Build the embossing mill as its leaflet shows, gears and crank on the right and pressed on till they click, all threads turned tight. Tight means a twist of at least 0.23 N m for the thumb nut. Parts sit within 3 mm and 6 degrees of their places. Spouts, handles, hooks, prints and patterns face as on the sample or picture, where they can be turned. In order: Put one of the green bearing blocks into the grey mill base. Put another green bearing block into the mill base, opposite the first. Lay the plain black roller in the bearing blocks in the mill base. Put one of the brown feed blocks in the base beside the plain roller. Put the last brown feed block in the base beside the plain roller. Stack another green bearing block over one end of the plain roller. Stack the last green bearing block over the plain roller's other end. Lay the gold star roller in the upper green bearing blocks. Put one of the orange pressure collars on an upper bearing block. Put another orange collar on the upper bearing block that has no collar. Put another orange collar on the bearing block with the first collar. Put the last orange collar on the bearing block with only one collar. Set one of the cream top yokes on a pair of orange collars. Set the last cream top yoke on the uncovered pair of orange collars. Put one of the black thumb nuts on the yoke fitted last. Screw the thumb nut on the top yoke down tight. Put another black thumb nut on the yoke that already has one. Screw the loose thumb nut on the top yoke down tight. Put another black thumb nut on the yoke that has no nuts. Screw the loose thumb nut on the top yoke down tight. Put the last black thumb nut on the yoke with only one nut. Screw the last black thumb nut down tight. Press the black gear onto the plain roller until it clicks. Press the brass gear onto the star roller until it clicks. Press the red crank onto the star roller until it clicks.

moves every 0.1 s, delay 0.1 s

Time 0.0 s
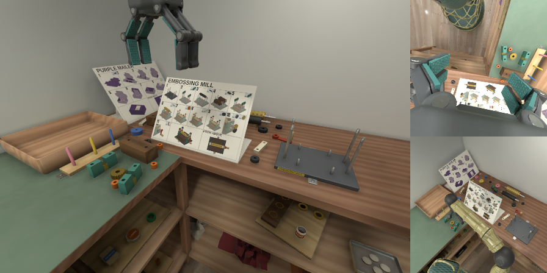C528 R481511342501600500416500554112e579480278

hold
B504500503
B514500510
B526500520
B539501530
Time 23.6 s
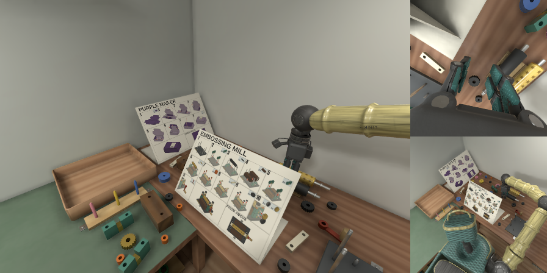C528 R580615390498600498551503586044e630524286

R479512550501519499500
R479511550501519499500
R479511550501519498500
R479512550501519498500
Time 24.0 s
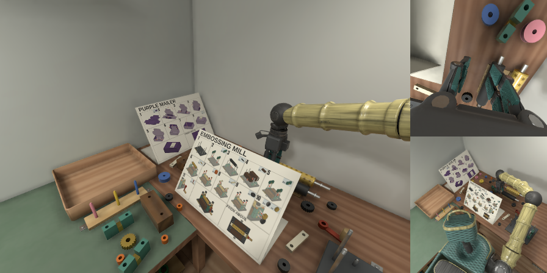C528 R572619409498600499571502571044e618529299

R479511548502516499500
R481511546502513499500
R485510538501509499500
R489509529501505499500
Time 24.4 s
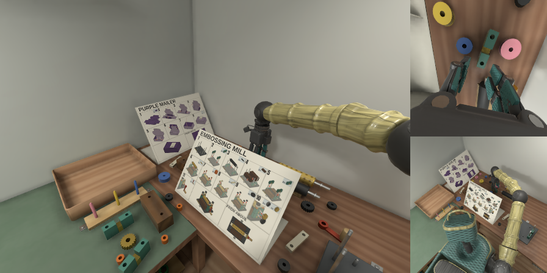C528 R563623429499600499585501553044e599540315

R494507519
R498505510
hold
R500501501
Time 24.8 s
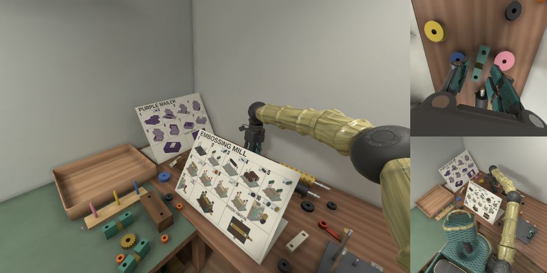C528 R560626436500600500586500551044e589548321

hold
hold
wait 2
R501499500
R501500500
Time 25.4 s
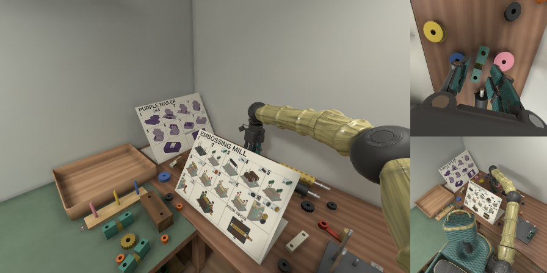C528 R560626436500600500586500551044e589548321

R501500499
hold
hold
hold
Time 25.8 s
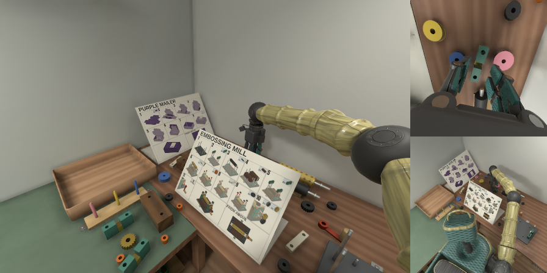C528 R560626436500600500586500551044e590548321

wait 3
R500505501
R500511501
R500518501
R500520500
R499517500
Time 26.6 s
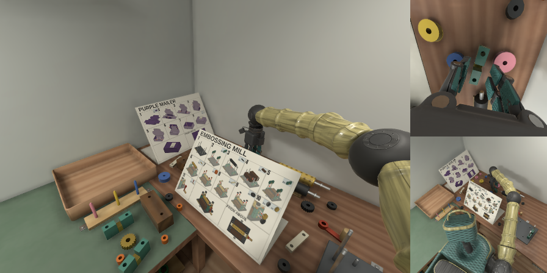C528 R560630436500600500586500551044e590551322

R499510500e497502502
R500504500
hold
hold
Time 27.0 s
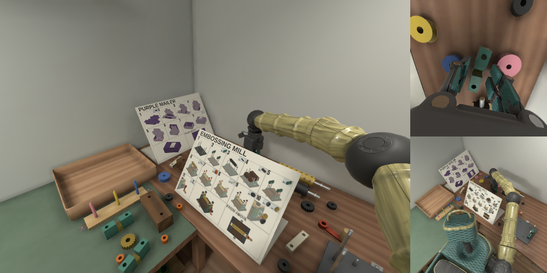C528 R560636436500600500586500551044e589552322

R500500500500500500466
hold
hold
hold
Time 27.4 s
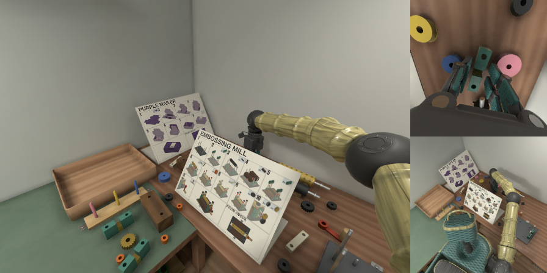C528 R560636436500600500586500551022e589553322

hold
hold
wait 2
R500497499
R501493497500501500500
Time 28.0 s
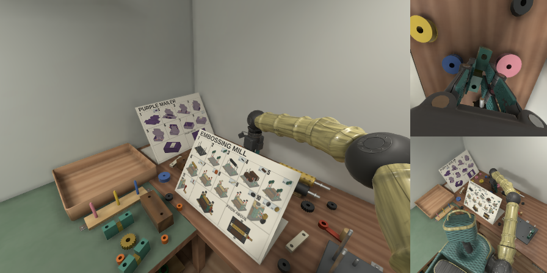C528 R560636436500600500586500551022e589552322

R503487491500502500500
R506482483500503501500
R510479472500506501500
R514478462499510502500
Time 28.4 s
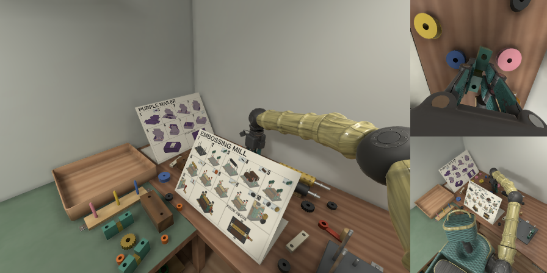C528 R562630431500600501588500548022e597543317

R516478455499514503500
R518478452499517503500
R519478451498518503500
R519478451498518503500e530464461
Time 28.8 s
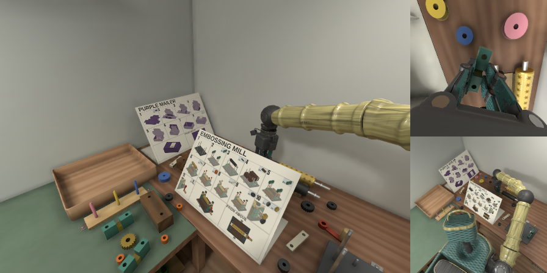C528 R569621412497600501596503528022e613527301

R519479451498518502500e526465460
R520479451498518502500e524467459
R522480451498518501500
R523480452498518501500
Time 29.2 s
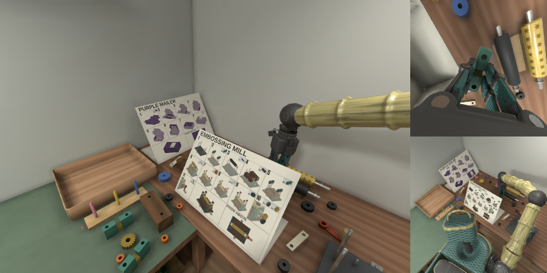C528 R576614393494600501600506505022e622516288

R523480452497518501500
R522479452497519500500
R518481451498519499500
R514482449498518499500
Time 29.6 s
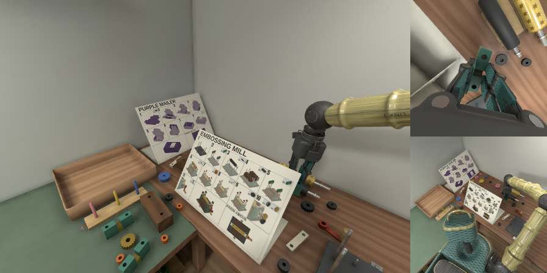C528 R586606373494600500597506478022e629504268

R510484447498518499500e501470453
R507485446498518498500e497470453
R503486446498518498500e495472453
R503487446499518497500
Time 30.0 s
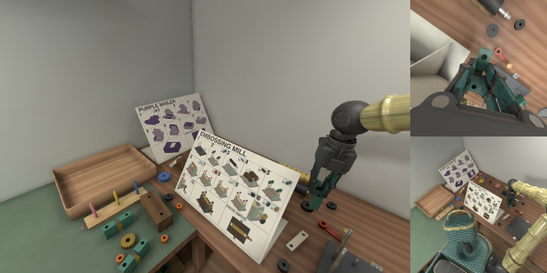C528 R591599350496600501588504453022e631491248

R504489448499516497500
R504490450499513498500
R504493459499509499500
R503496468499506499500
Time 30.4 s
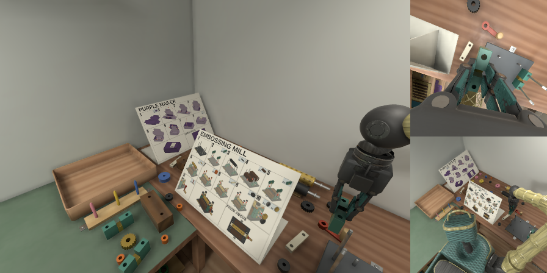C528 R592595328499600501575501434022e629482227

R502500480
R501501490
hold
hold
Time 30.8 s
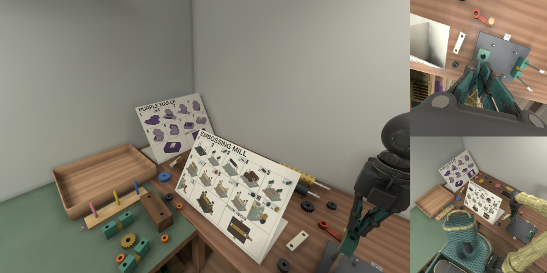C528 R593594318500600501571501430010e629480218

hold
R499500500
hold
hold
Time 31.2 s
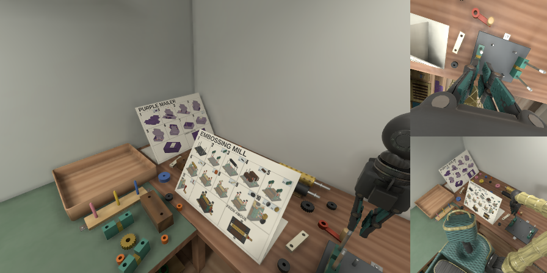C528 R593594318500600500571500430010e629480218

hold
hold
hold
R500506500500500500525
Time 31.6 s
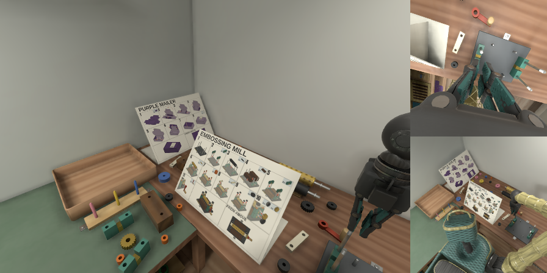C528 R593594318500600500571500430010e629480218

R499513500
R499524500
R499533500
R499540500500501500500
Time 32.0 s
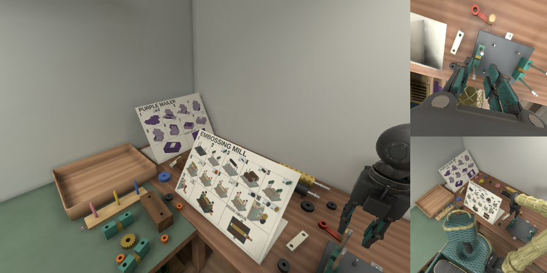C528 R593602318500600500571500430035e629481221

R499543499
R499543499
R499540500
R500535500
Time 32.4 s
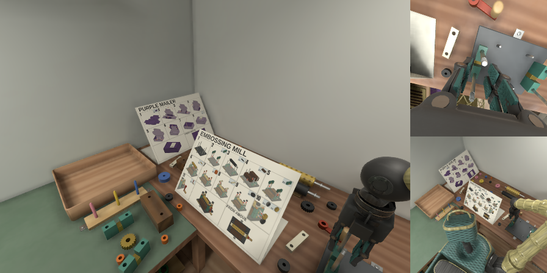C528 R593622318500600500571500429035e630485236

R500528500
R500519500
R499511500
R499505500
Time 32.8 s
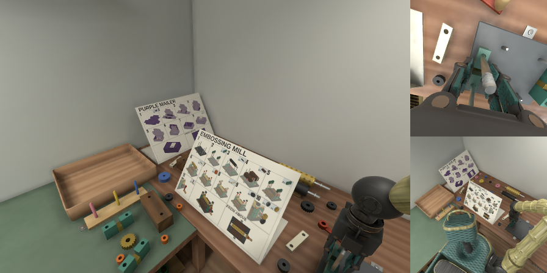C528 R592631318500600500571500429035e630488242

hold
hold
R500499500500500500475
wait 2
R500500500
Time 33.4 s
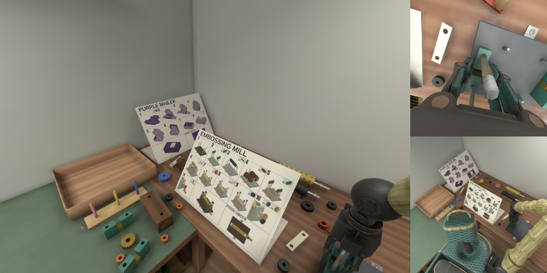C528 R592632318500600500571500429035e630488243

hold
hold
hold
hold
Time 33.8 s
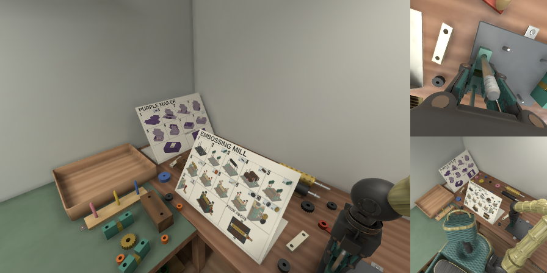C528 R593632318500600500571501429022e630488242

R500499499
R500496499
R500493499
R500492499
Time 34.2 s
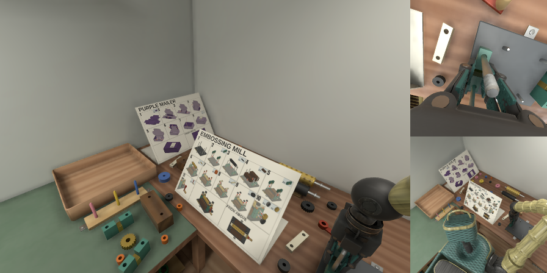C528 R592631317500600500571500429022e630488242

R501494500
R501499500
R500504500
R500507499
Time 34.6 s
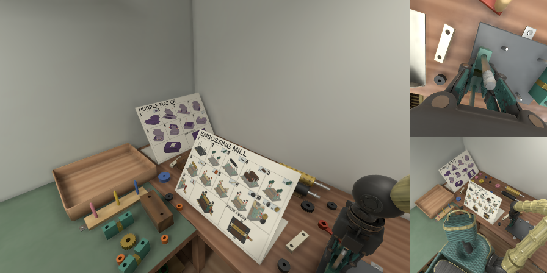C528 R592630318500600500571501429022e630487241

R500506499
R500503499
hold
hold
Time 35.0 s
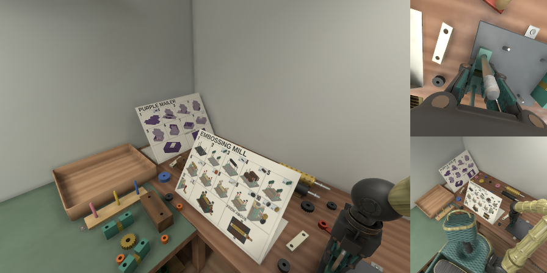C528 R592632318500600501571501429022e630488242

R500500500500500500500
hold
hold
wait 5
R500500500500500500513
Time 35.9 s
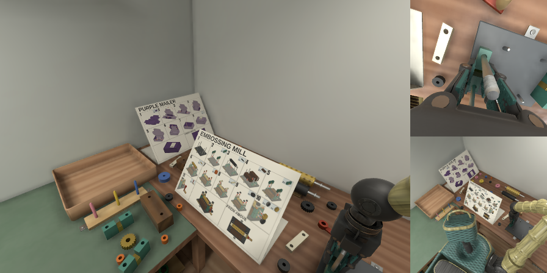C528 R592632318500600501571501429022e630488242

hold
hold
hold
hold
